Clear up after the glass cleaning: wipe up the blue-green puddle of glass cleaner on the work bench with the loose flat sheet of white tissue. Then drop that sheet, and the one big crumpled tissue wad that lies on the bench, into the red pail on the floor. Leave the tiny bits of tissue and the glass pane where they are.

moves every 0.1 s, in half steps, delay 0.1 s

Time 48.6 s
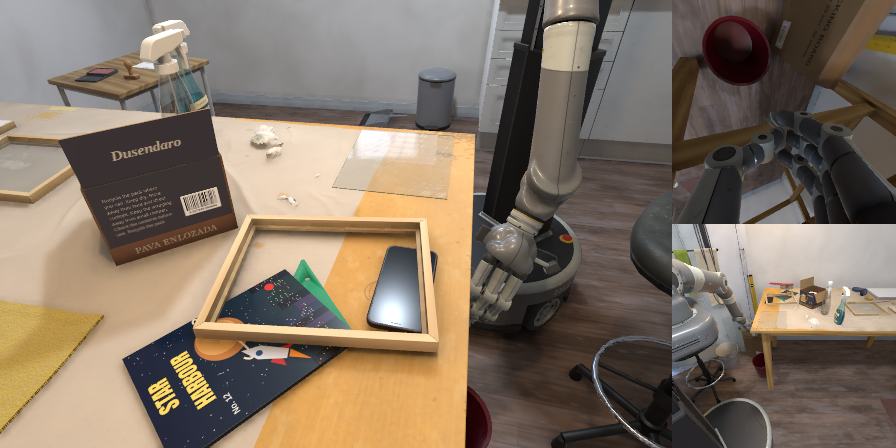C536 R561661397453582468486457411000t500488675i530499677m500510680r470502677e605523473

hold
hold
hold
hold
hold
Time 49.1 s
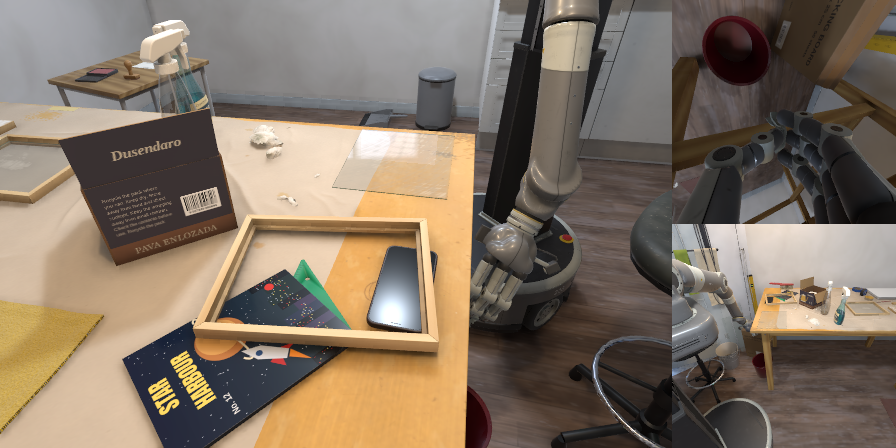C536 R561661397453582468486457411000t500488675i530499677m500510680r470502677e605523473

hold
hold
hold
hold
hold
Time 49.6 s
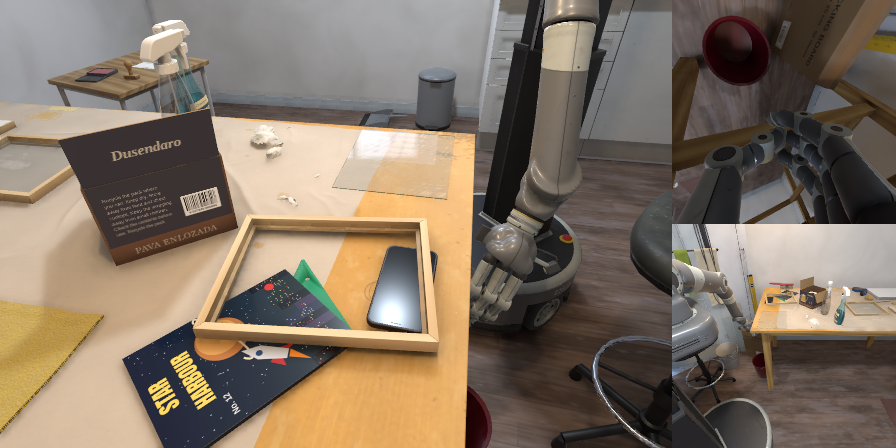C536 R561661397453582468486457411000t500488675i530499677m500510680r470502677e605523473

hold
hold
hold
hold
hold
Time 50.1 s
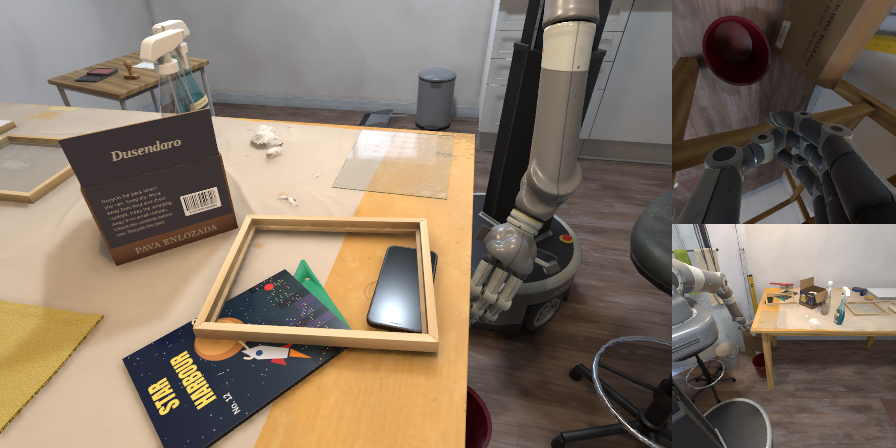C536 R561661397453582468486457411000t500488675i530499677m500510680r470502677e605523473

R500502500
R500506500e498508501
R500512500e498514501
R500520500e500520500
R500528500e500528500
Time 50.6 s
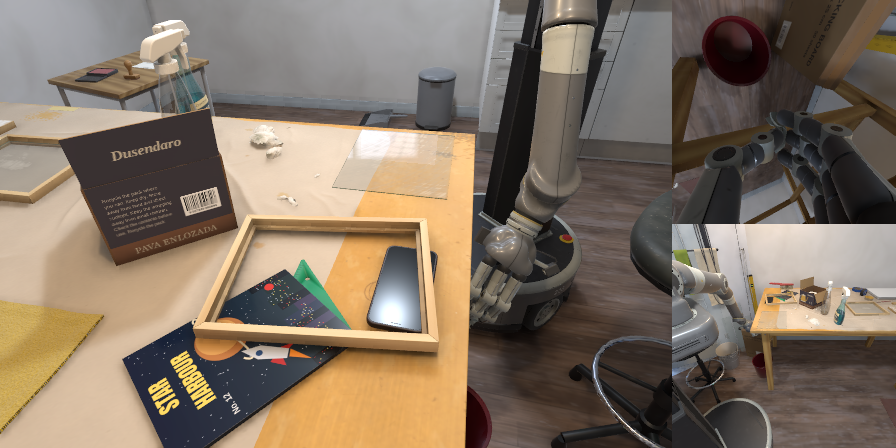C536 R561663397453582468486457411000t500488675i530499677m500510680r470502677e604524474

R501534502e500534500
R500540500e501542502
R500546500e501552504
R500540500e501542502
R500534500e500536500
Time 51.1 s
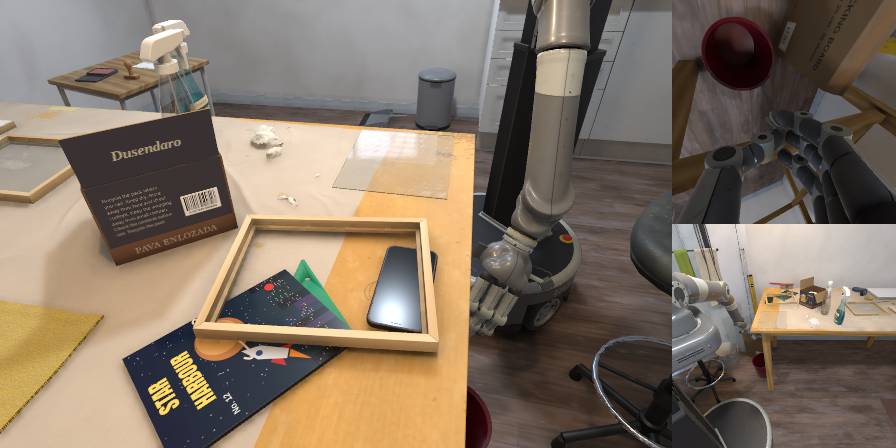C536 R561674397453582468486457411000t500488675i530499677m500510680r470502677e604535474

R500532500e500534500
R500532500e500532500
R499530498e499532498
R500532500e499532498
R500536500e500536500
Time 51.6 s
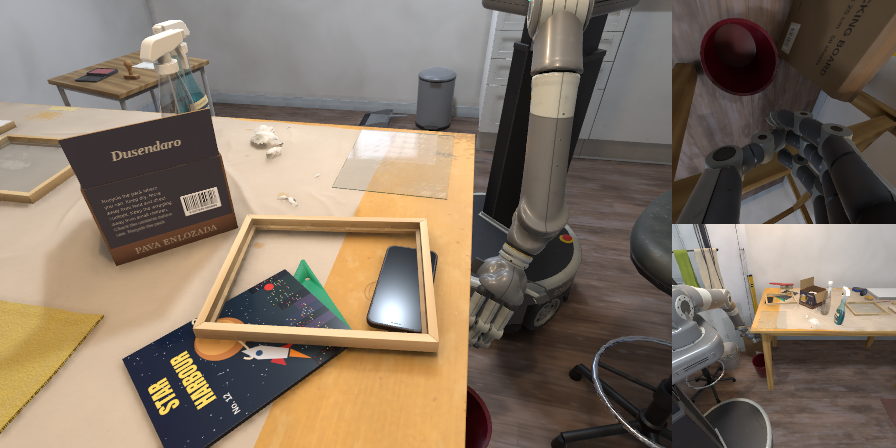C536 R561683397453582468486457411000t500488675i530499677m500510680r470502677e604545474

R500538500e500538500
R500540500e500540500
R500538500e499538498
R500540500e500540500
R500538500e502540499
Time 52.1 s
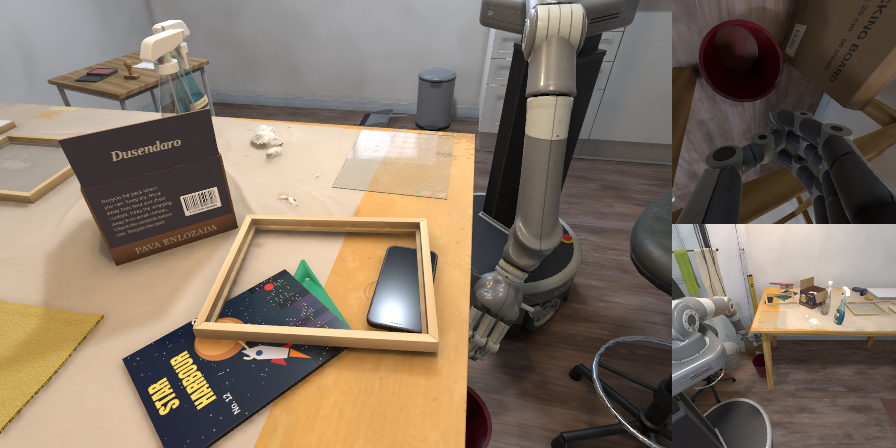C536 R561694397453582468486457411000t500488675i530499677m500510680r470502677e604555474

R501538502e500538500
R500536500e500538500
R498534501e500534500
R500534500e500534500
R500534500e499534498
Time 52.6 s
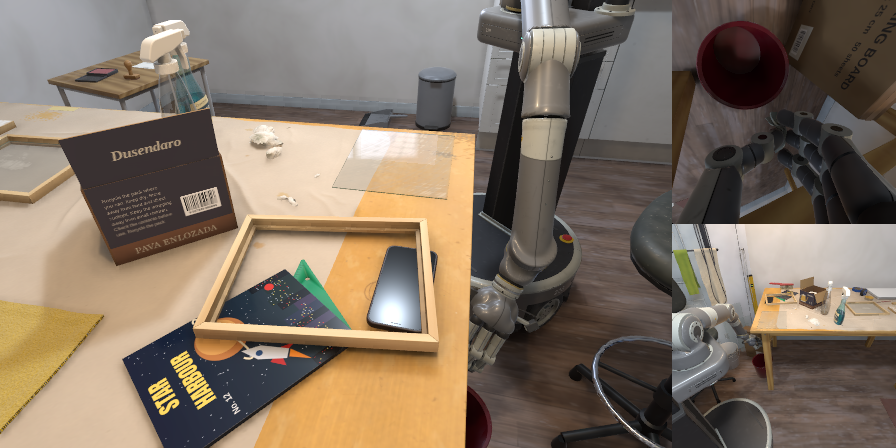C536 R561704397453582468486457411000t500488675i530499677m500510680r470502677e604566474

R500538500e500538500
R500538500e500540500
R501538502e500538500
R500536500e500536500
R500536500e500536500
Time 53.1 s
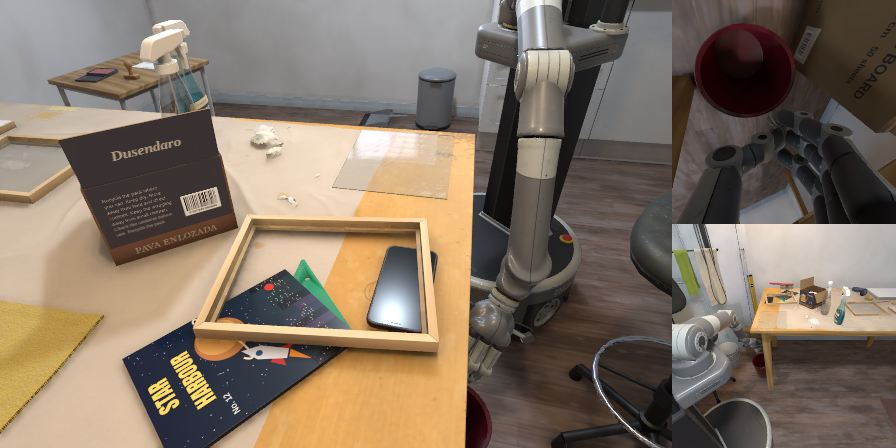C536 R561715397453582468486457411000t500488675i530499677m500510680r470502677e604576474

R500534500e500536500
R500534500e500536500
R500534500e500534500
R500534500e499532498
R500536500e499536498
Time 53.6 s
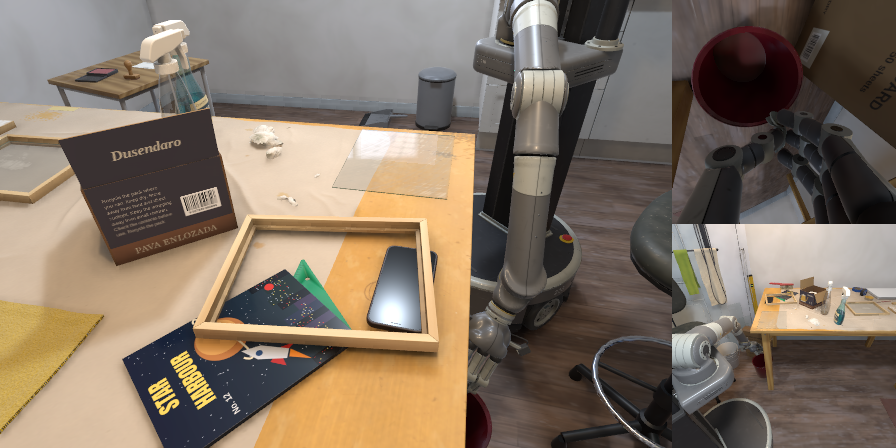C536 R561725397453582468486457411000t500488675i530499677m500510680r470502677e604586474

R500540500e500542500
R500540500e501542502
R500536500e500536500
R500534500e501536498
R500536500e502536499
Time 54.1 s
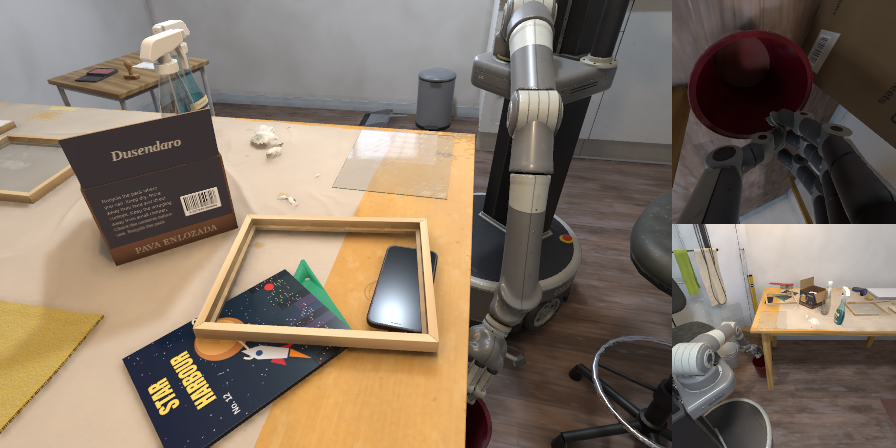C536 R561735397453582468486457411000t500488675i530499677m500510680r470502677e604597474

R500536500e500538500
R500534500e500534500
R500528500e499526496
R500520500e498518494
R500512500e499512496
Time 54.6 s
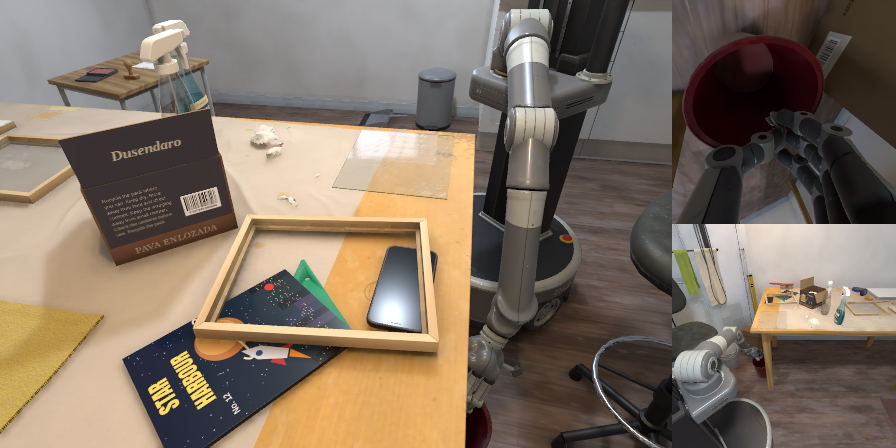C536 R561745397453582468486457411000t500488675i530499677m500510680r470502677e604606474

R501506502e499506498
hold
hold
hold
hold
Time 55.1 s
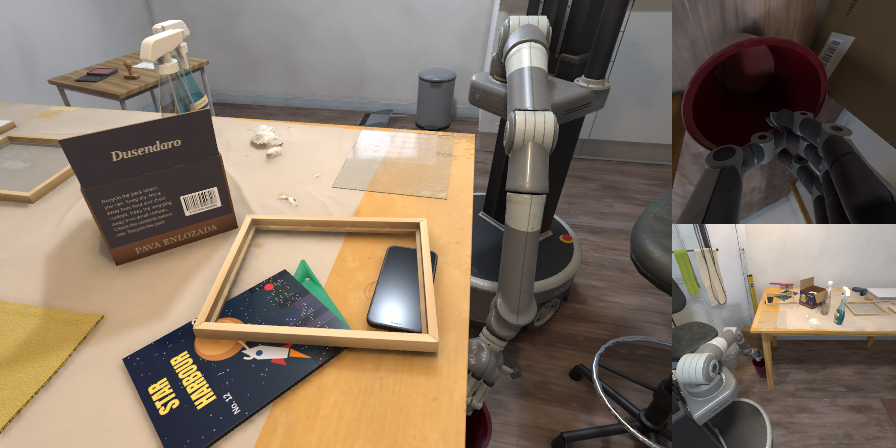C536 R561746397453582468487457411000t500488675i530499677m500510680r470502677e604607473

Rt500504498i500502500m500494497r500502500
Rt500492500i500516502m500507499r500515502
Rt500475501i500531502m500517499r500528502
Rt500469501i500534501m500524499r500532501
Rt500473501i500524500m500520500
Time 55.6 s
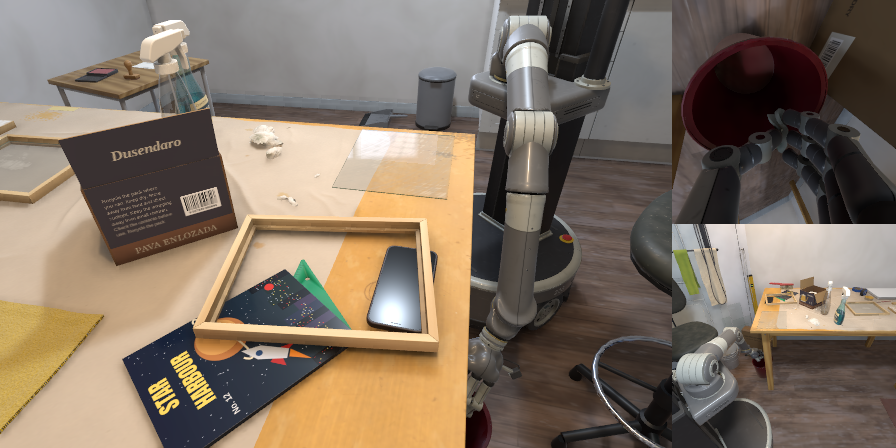C536 R561746397453582468486457411011t500481675i530512678m500516678r470514678e604607473

Ri500519500m500519500r500518500
Ri500511500
Rt500497500
hold
hold
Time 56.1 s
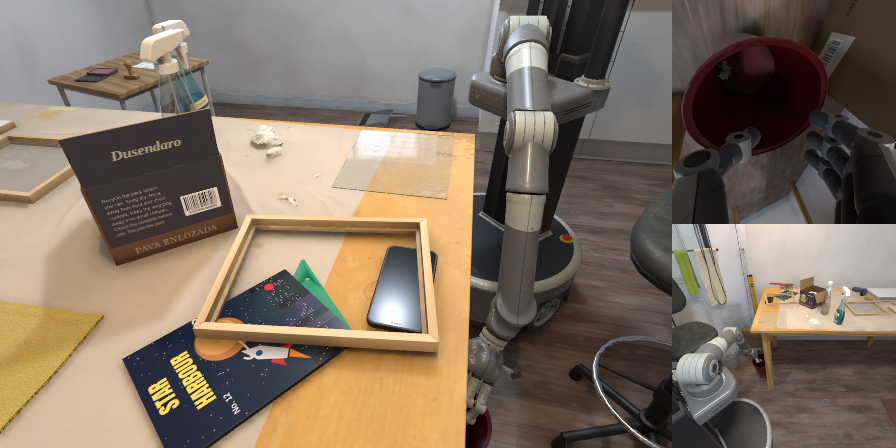C536 R561746397453582468486457411063t500455676i530542678m500542678r470542679e604607473

hold
hold
R504482501t500494500i500506500m500507500r500506500
R509460502t500493500i500507500r500507500
R513432501
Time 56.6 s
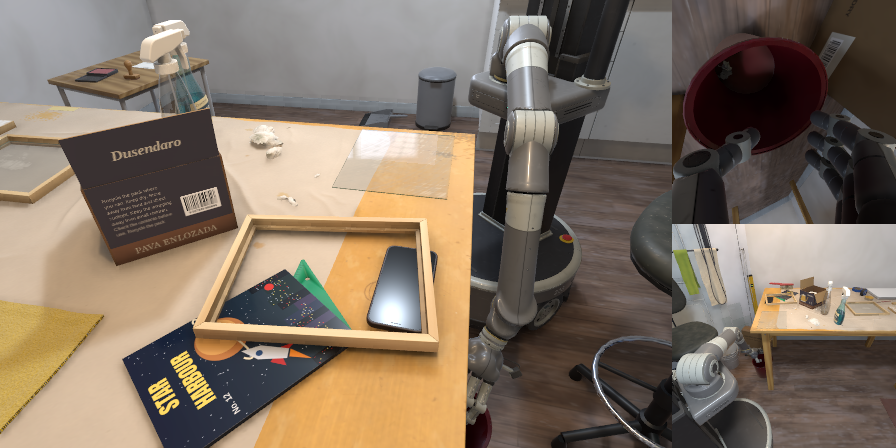C536 R561745398453582468486457411066t500454676i530544678m500543678r470543679e605605473

R514414505
R518400504
R520394505
R520392505
R520392505
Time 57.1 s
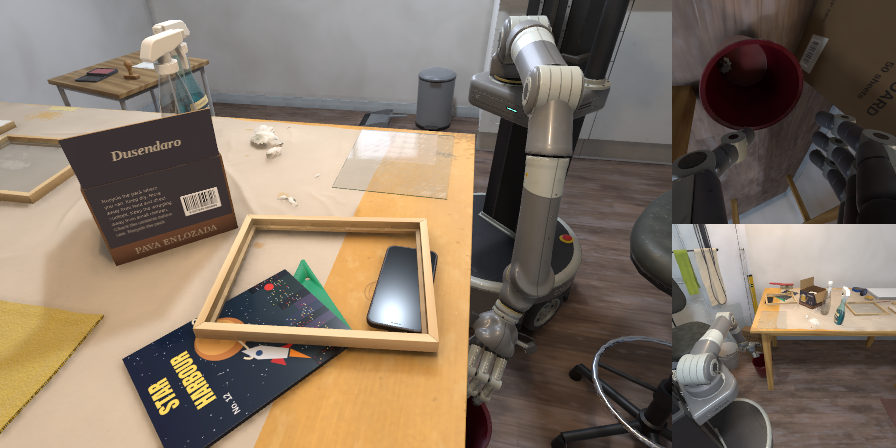C536 R566721398453582467487456411077t500449676i530549678m500549678r470549679e608578468

R520392505
R520392505
R520392505
R519392503
R519392503
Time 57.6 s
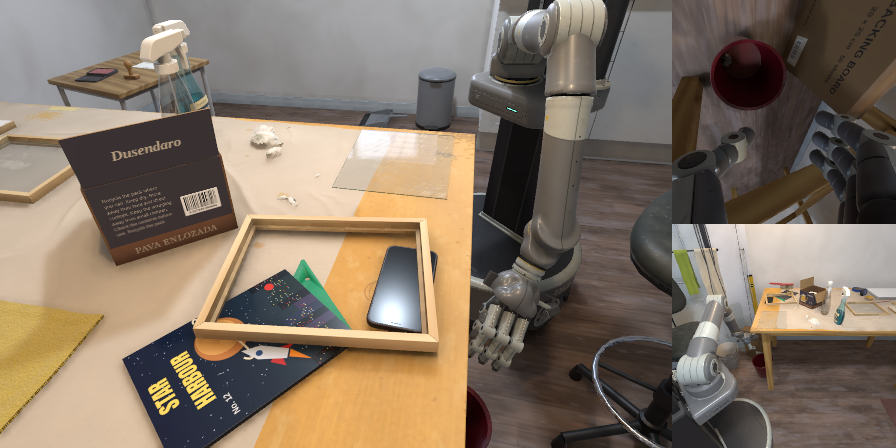C536 R571691399453582467487456411077t500449676i530549678m500549678r470549679e611549472

R520392505
R518392505
R520392505
R519392503
R519392503
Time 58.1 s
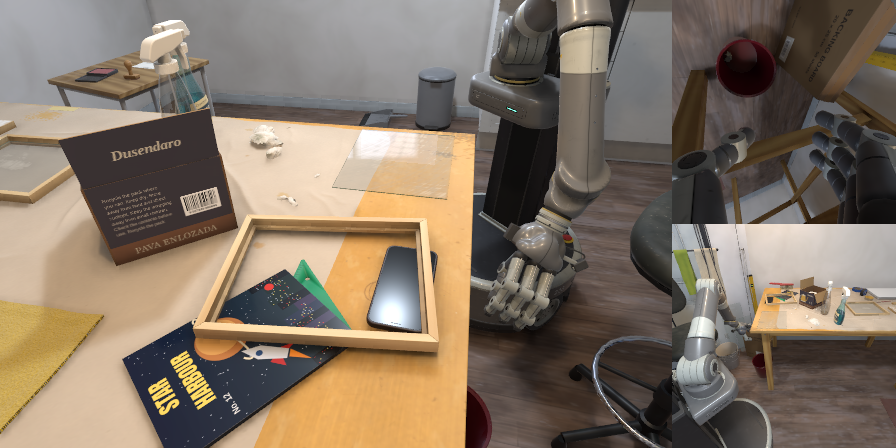C536 R577661401453582467487456411077t500449676i530549678m500549678r470549679e613526484

R519392503
R519392503
R519392503
R519392503e499452552
R522392504e501456551
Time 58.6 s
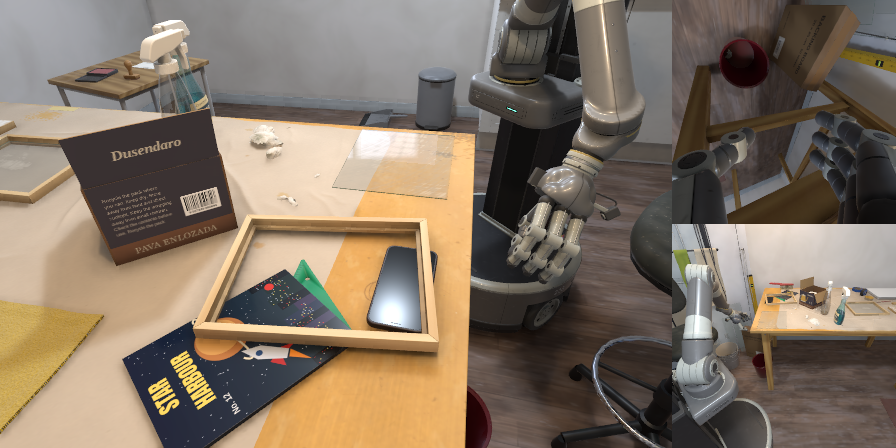C536 R582631402453582467487457411077t500449676i530549678m500549678r470549679e614508498

R519390503e505460550
R521390503500502500500
R518392504500504500500
R509392510499506498500
R498392515497510495500
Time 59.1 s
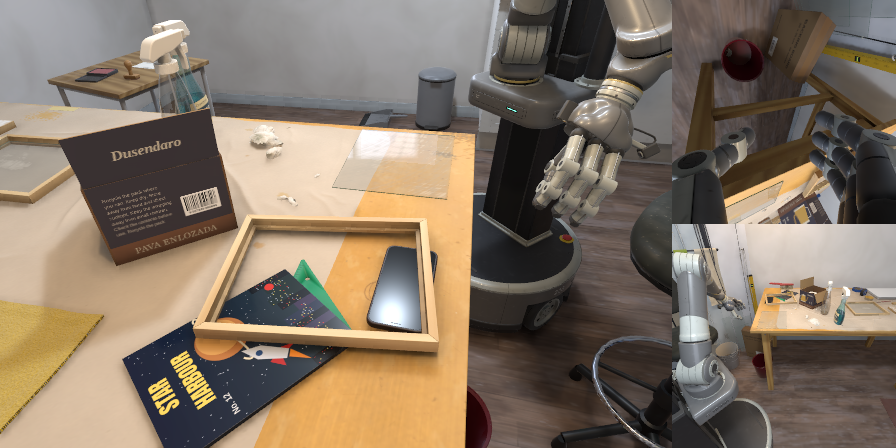C536 R588601403452582467486456411077t500449676i530549678m500549678r470549679e615497513

R480398524492516494500
R460408536492520492500
R435428544492520488500
R418450551492522486500
R409474554494522485500
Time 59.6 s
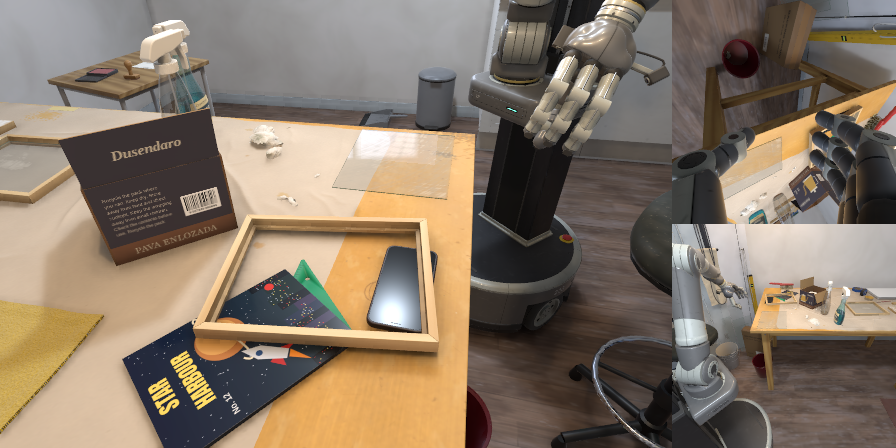C536 R580575411454583469470452418077t500449676i530549678m500549678r470549679e616490528

R407486554496522485500
R404494553496524485500
R402498553496524485500
R402500553496522485500
R403500555496522486500
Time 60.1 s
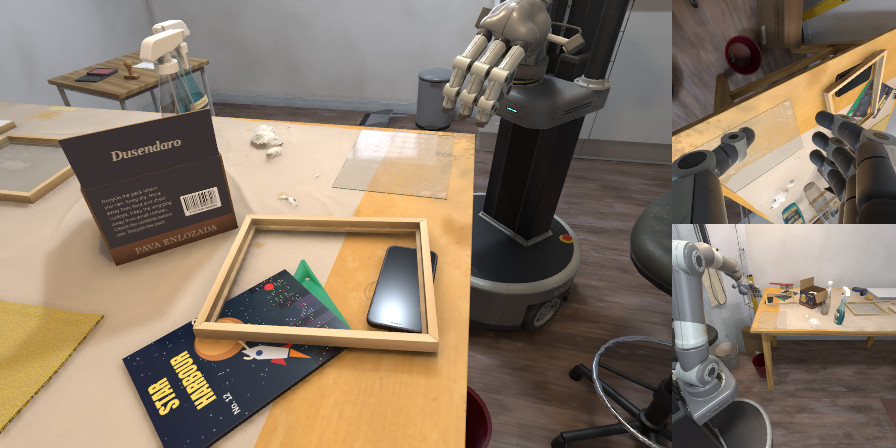C536 R554571426460588474446454430077t500449676i530549678m500549678r470549679e611487536

R405500555496524486500
R404498553496524486500
R402498553496524486500
R404500553498524486500
R404500553498524486500
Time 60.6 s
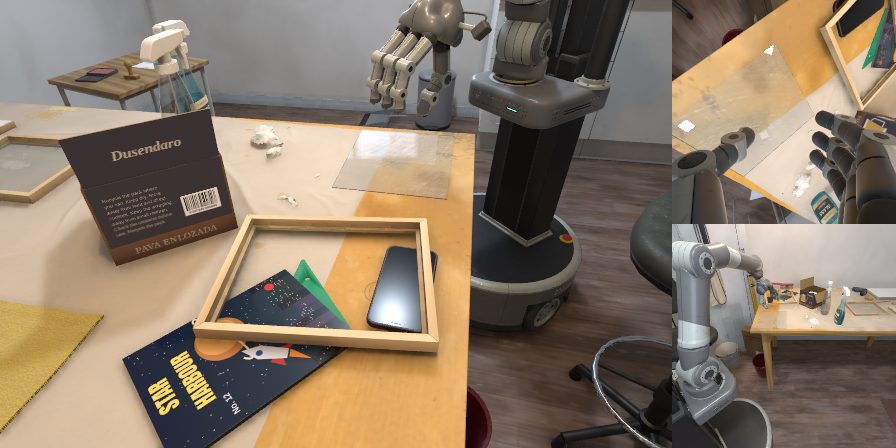C536 R527571441468592479425461446077t500449676i530549678m500549678r470549679e603489537

R402500553499526488500
R403498555499526488500
R405500555499524488500
R405500555499524490500
R402500553499524490500
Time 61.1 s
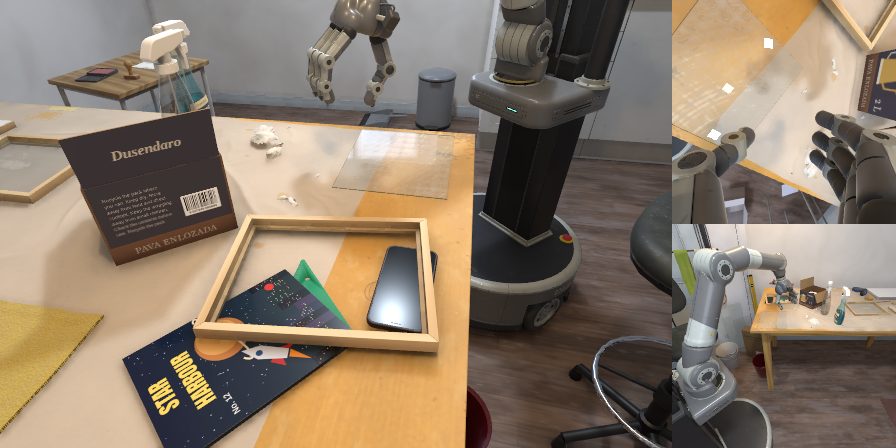C536 R500571456476596485410472466077t500449676i530549678m500549678r470549679e588495534

R404500553501522489500
R402504553502516491500
R404510553504510493500
R406518552504506493500
R418538543504502493500
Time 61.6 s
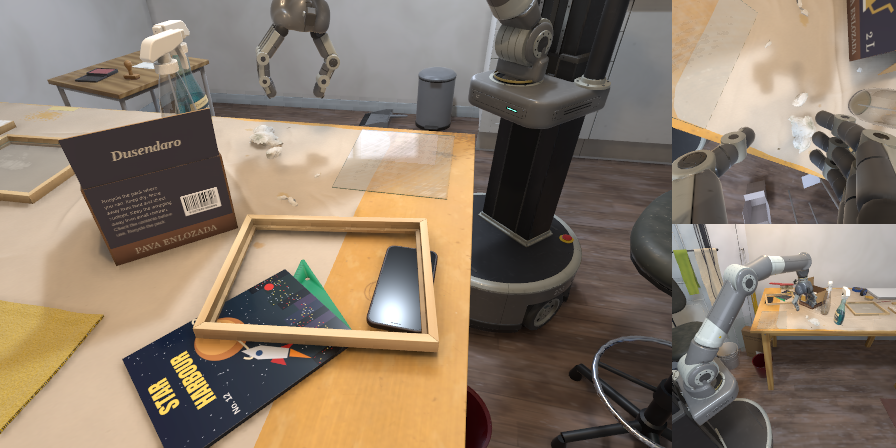C536 R473572470483598490403481482077t500449676i530549678m500549678r470549679e569509529

R435552536505500495500
R462552521
R486542508
R497522503
R498508501
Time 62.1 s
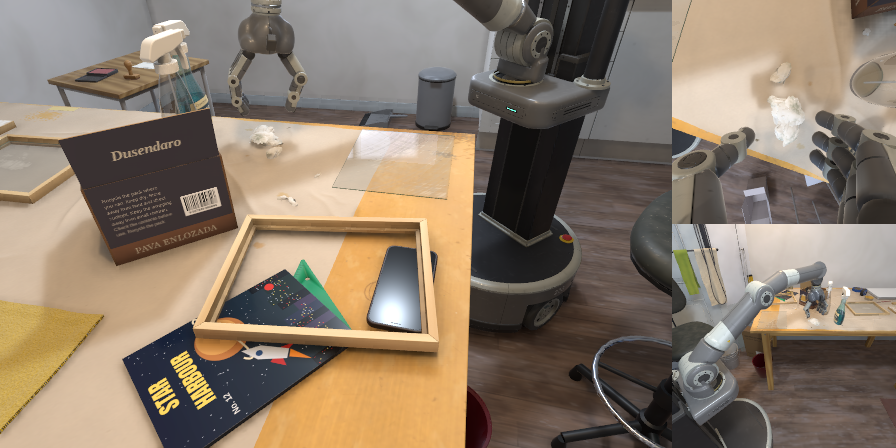C536 R459584478488599493402487482077t500449676i530549678m500549678r470549679e555524528

R500502500502500499500
hold
R499500498500500500500
hold
R493512498500496500500
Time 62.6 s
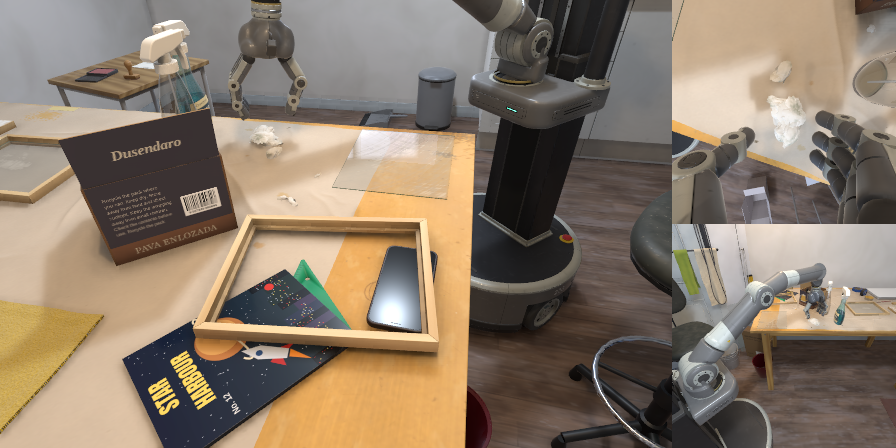C536 R458585478488599494402487482077t500449676i530549678m500549678r470549679e555524528

R486526493500494500500t500504500i500496500m500496500r500496500
R481542493502494499500t500505500i500495500m500495500r500495500
R484550494503494497500i500495500
R490546494503496495500t500505500i500495500m500495500r500495500
R495534497501498496500t500505500i500495500m500495500r500495500
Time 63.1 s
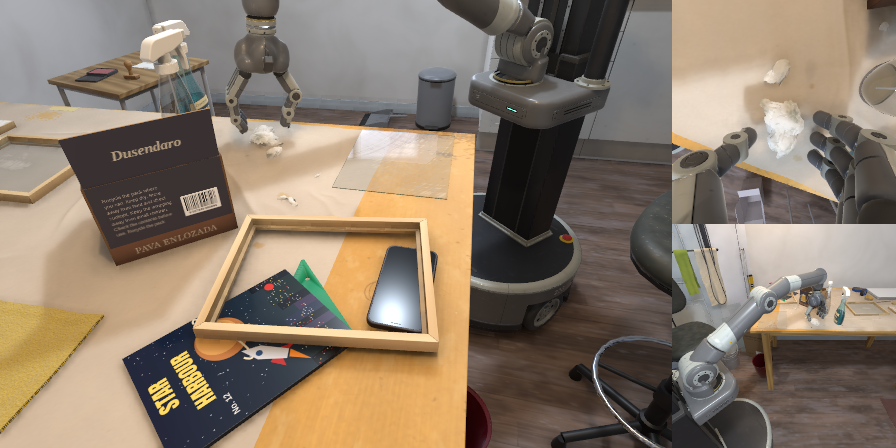C536 R455593477489599495403488478070t500452676i530545678m500545678r470545679e550532526

R499516498501500498500t500505500i500495500m500495500r500494500
Rt500505500i500495500m500494500r500494500
Rt500505500i500495500m500494500r500494500
Rt500505500i500495500m500494500r500494500
Rt500505500i500495500m500494500r500494500
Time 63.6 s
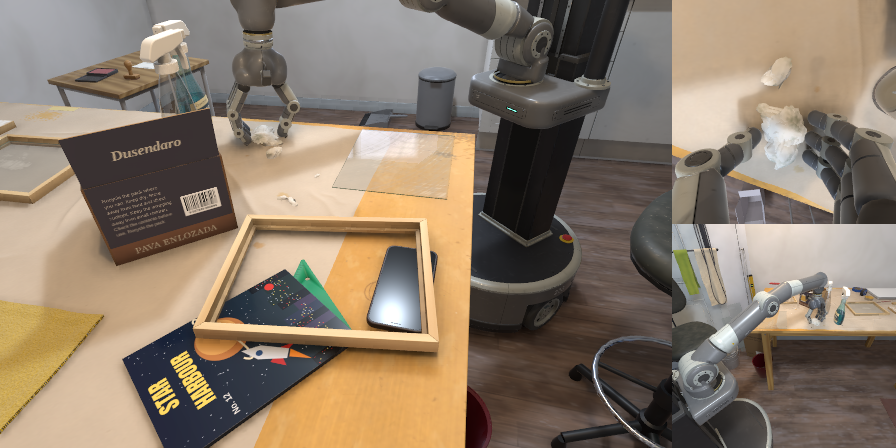C536 R455598476492600496403491477057t500458676i530539678m500538679r470538679e548537524

R498502501t500506500i500495500m500494500r500493500
Rt500506500i500495500m500494500r500494500
R498504501t500506500i500495500m500494500r500493500
Rt500506500i500495500m500494500r500493500
R500504500t500506500i500495500m500494500r500493500
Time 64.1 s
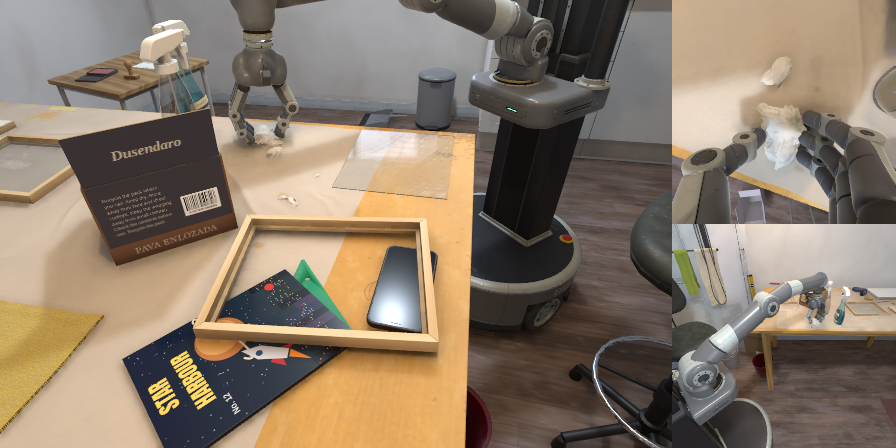C536 R455598476492600496403491477042t500464676i530531678m500529679r470528679e548537524

Rt500506500i500495500m500494500r500493500
R498506501t500506500i500495500m500494500r500493500
Rt500506499i500495499m500493499r500493499
Rt500506499i500495500m500493499r500493499
R498506499t500506499i500495500m500493499r500493499
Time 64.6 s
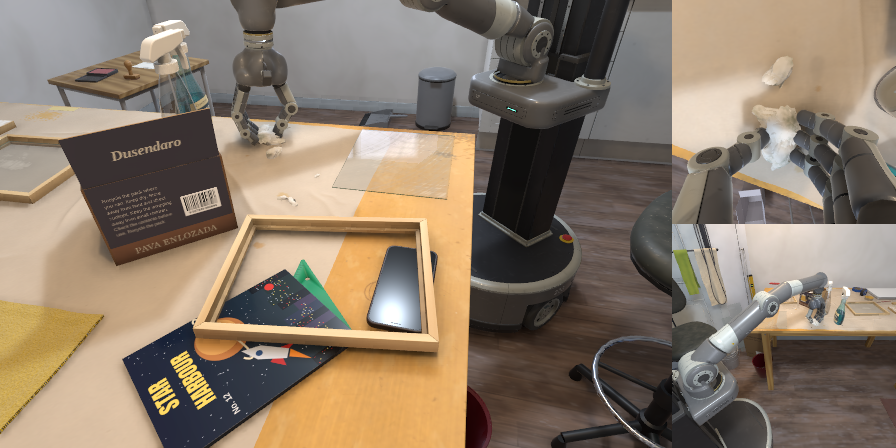C536 R455598476492600496403491477030t500470676i530524678m500522679r470519679e548537524

R498506499i500496500m500493499r500494499
Rt500506500i500495500r500494500
Ri500495500m500493499r500494500
Rt500501499i500495500m500493499r500494499
Rt500500499i500495500r500493499
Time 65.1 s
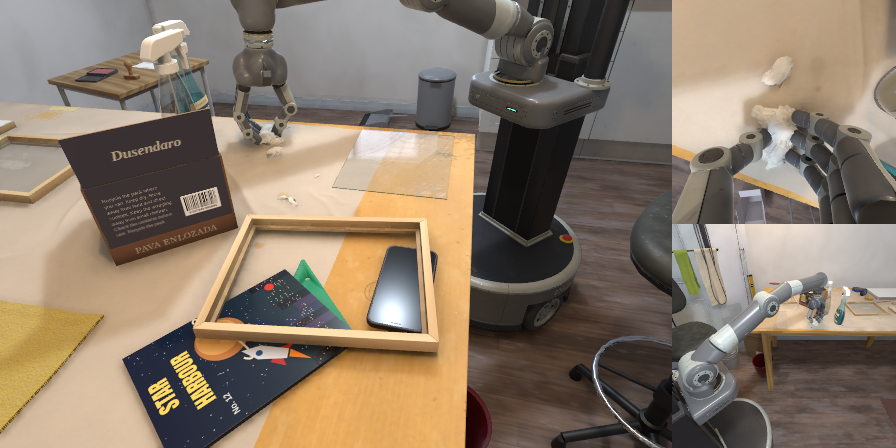C536 R455598476492600496403491477022t500472677i530517678m500518679r470513679e548537524

Ri500495500m500493499r500493499
R500504500i500495500m500493499
R502494501499500502500i500495500m500493499r500494499
R505478503497500503500t500500501i500494500m500492499
R509456504497500505500t500501500i500494500m500492499
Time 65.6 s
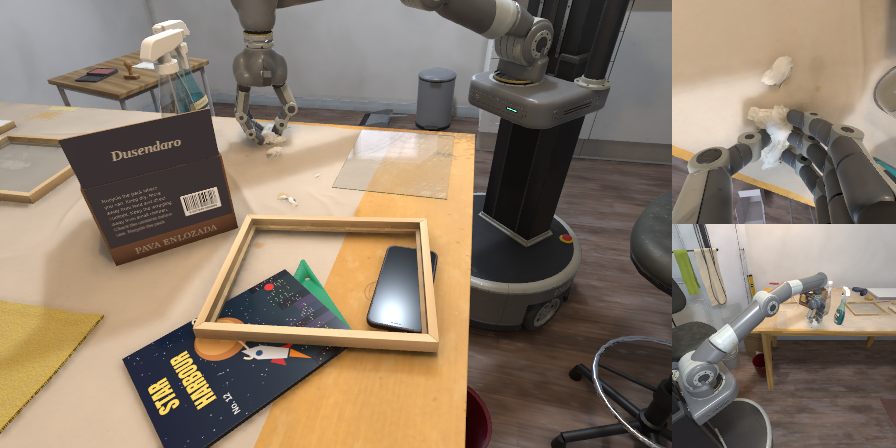C536 R455598477491600496403490477020t500470676i530511678m500513679r470507679e549535525

R516442506498500507500i500494499m500492498
R531436508498500507500t500504499i500499499m500496498
R540436512497500505500t500511497i500496498m500493497r500494498
R540448512497500503500t500519494i500494497m500490495r500491496
R534464510499500502500t500523492i500491496m500488495r500489495
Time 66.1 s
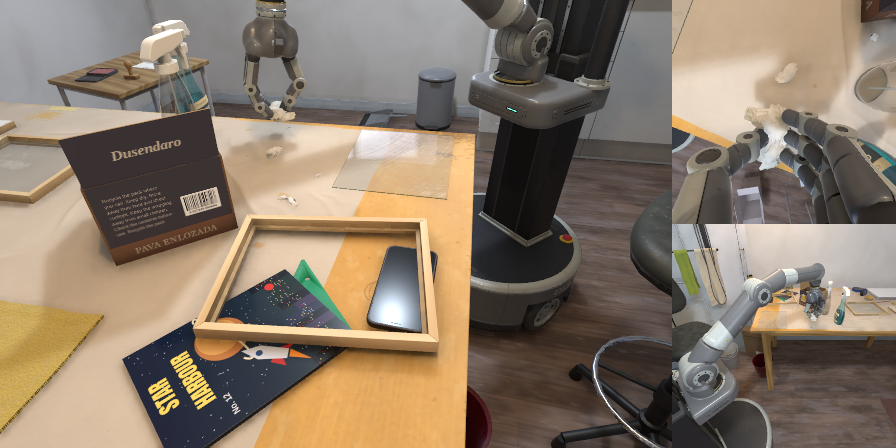C536 R461583479486599493404484477018t500468677i530505678m500509679r470505679e558519529

R518482505m500488494r500490495
Rt500517494i500493497m500488495
Rm500487495
hold
hold
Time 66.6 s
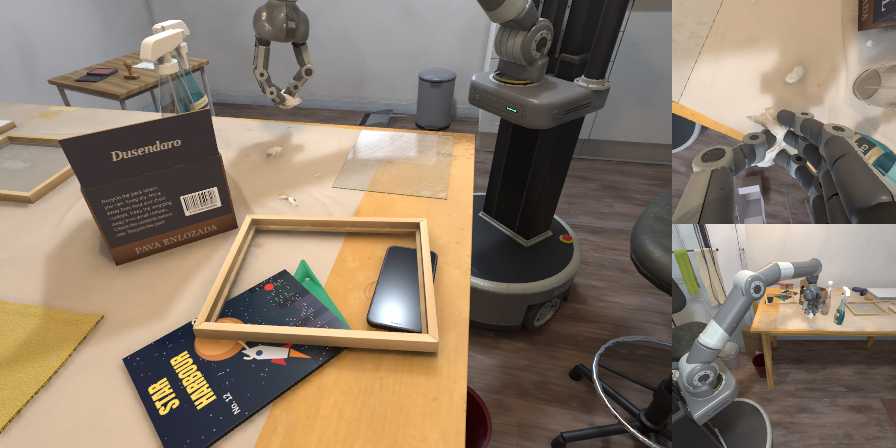C536 R466578480485599492404483477008t500478674i530499675m500509679r470500676e564512532

R516498490t500514495m500486494
R536498478i500496499e522478506
R559496465m500485494
R573494455501498502500
R585494446499494502500t500514495i500496498
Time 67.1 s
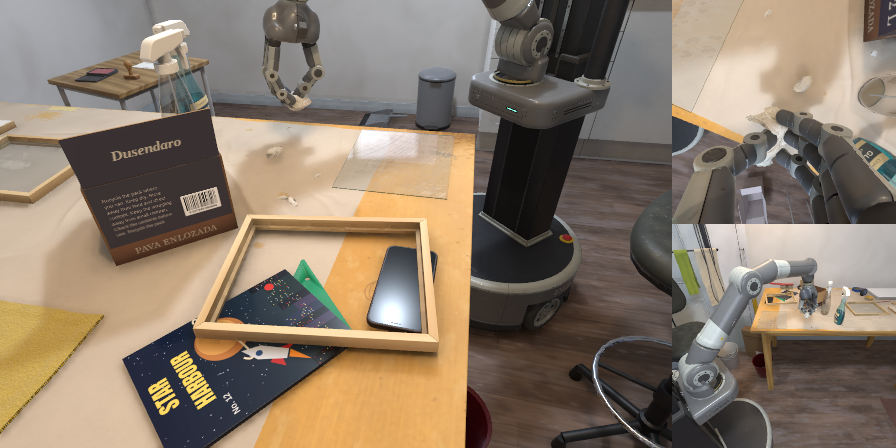C536 R473578476485598492404483477007t500479674i530498675m500509680r470500676e568508532

R591494444499490504500
R591496446500486506500
R595496443498484507500
R595496443498482507500m500484493
R593496444500480508500
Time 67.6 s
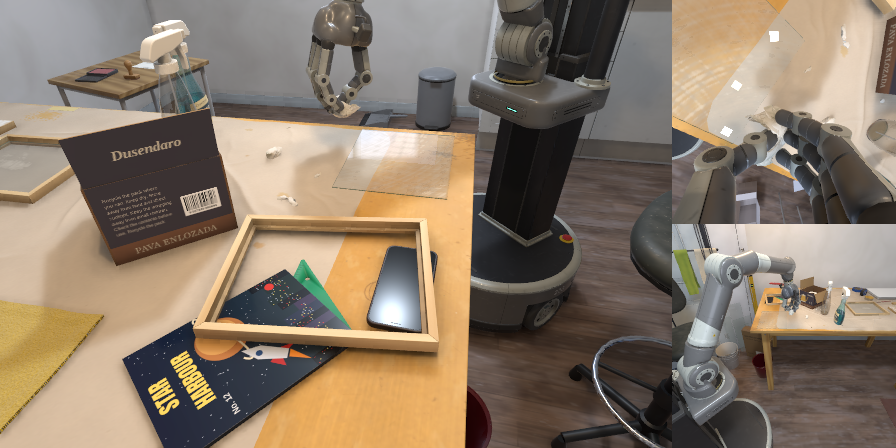C536 R498577460480597489408478468007t500479674i530497675m500509680r470500676e585497533

R593496444501480510500
R593494444501480510500
R593494444500480508500
R593496444500480508500
R593498444501480510500
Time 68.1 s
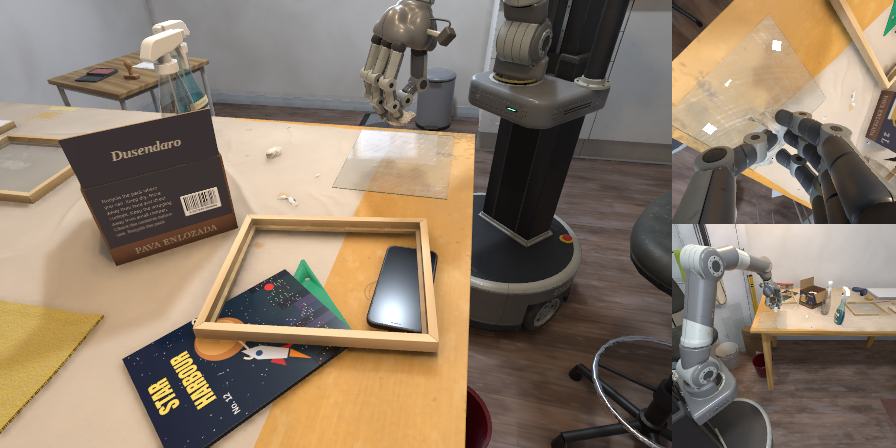C536 R524575445474595484418469451007t500479674i530497675m500509680r470500676e599491535

R593496444501480510500
R593496444501480510500
R591496444501480510500
R593496444501480510500
R593496444501480512500
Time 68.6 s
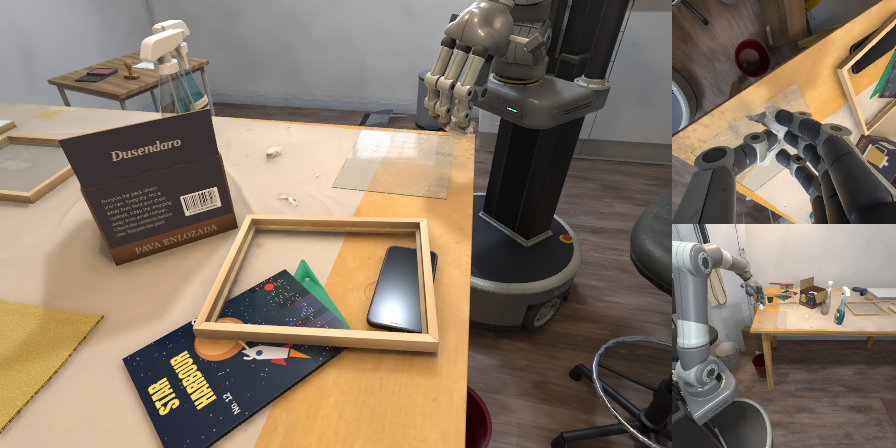C536 R550574429468592479433462436007t500479674i530497675m500509680r470500676e608489534

R593500444501480512500
R593504444503480512500
R586518444503482512500
R580536443501482512500
R568560451502480514500
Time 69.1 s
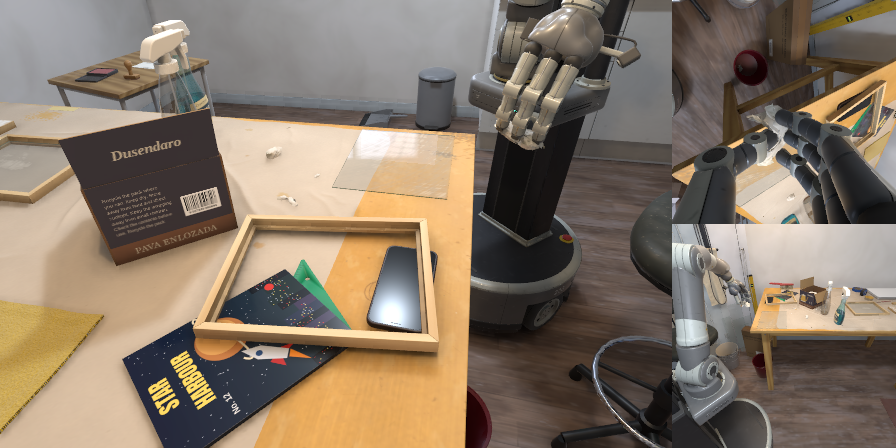C536 R576576414461589475451457424007t500479674i530497675m500509680r470500676e613490527

R551580459504480514500
R527594470503482512500
R507604479503482512500
R491606490504482514500
R484606494503482512500
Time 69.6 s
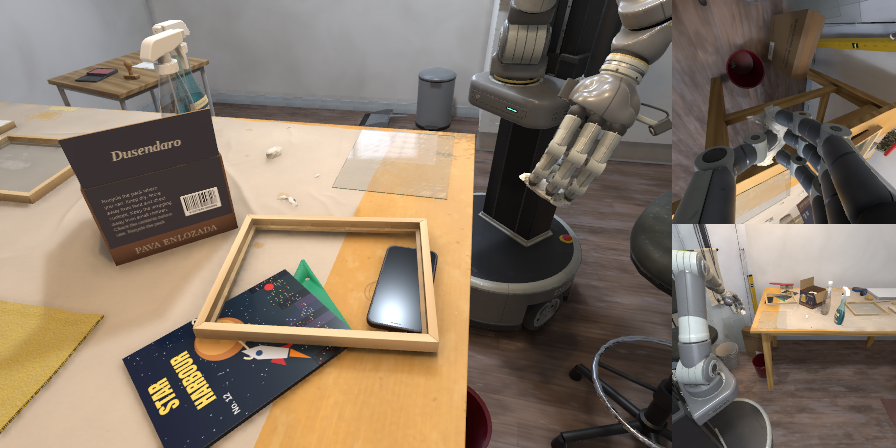C536 R587598403455584470471455416007t500479674i530497675m500509680r470500676e615497513

R479608497505482509500
R477608500506482509500e487540452
R477606500508484508500
R477606498508484506500
R477606498505486505500
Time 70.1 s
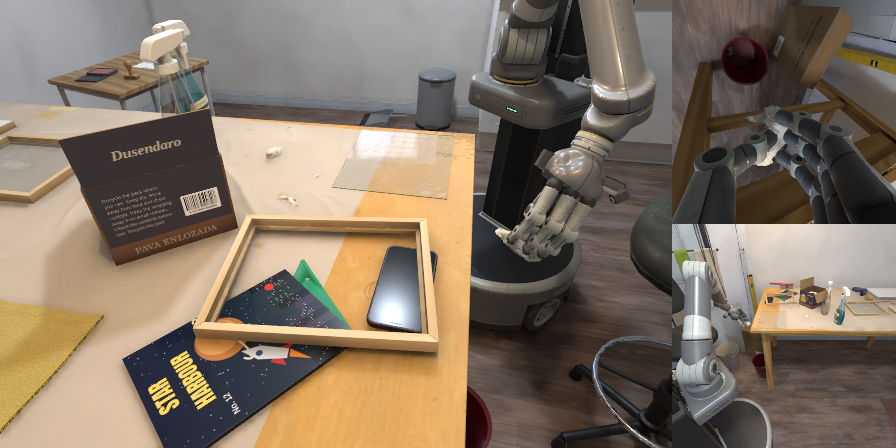C536 R582628402452582468490459409007t500479674i530497675m500509680r470500676e613508499

R477606498505490503500
R477604498503494503500
R477604498
R477606498500498500500
R477606498
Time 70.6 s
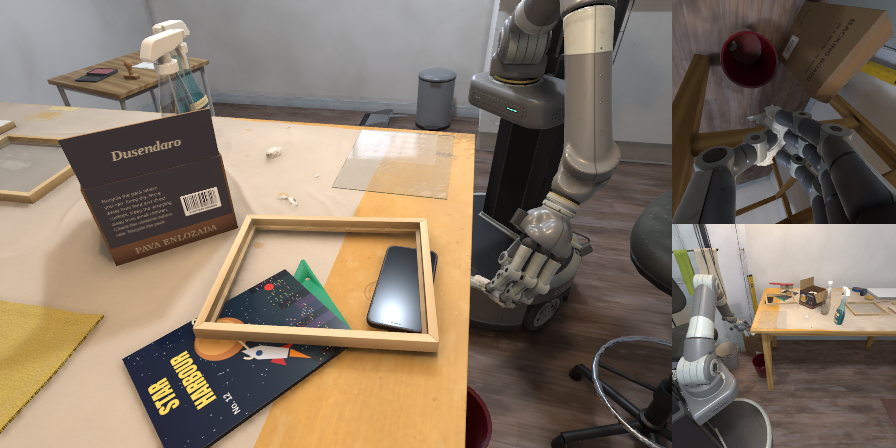C536 R577658401452582468499463407007t500479674i530497675m500509680r470500676e613524485

R476604496
R476604496e490584461
R475606499
R477606498
R478604496
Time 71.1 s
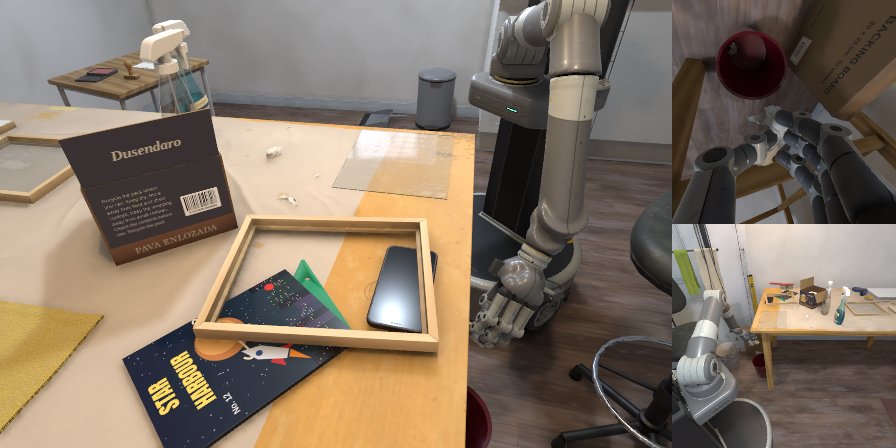C536 R571688400453582468499463407007t500479674i530497675m500509680r470500676e611547473

R476604496
R474604497
R476604496
R476604496
R476604496
